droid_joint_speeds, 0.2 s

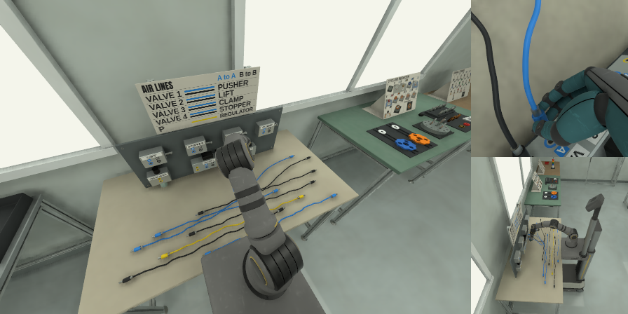R joints -8 50 -32 87 -122 -46 25, 570 -109 83, 40 -44 -81, 0 88 -47, 9, tips 12 30 104, 19 51 105, 5 51 105. Torso joints 586. Base. Camera 14 127 760, 64 -28 -72, -40 -92 0

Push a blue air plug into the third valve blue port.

[0.02, 0.09, -0.01, -0.16, -0.01, -0.05, 0.07, 1.00, 0.000, 0.000, 0.000, 0.000, 0.000, 0.000, 0.000, 0.000, 0.000, 0.000, 0.000, 0.000, 0.00]
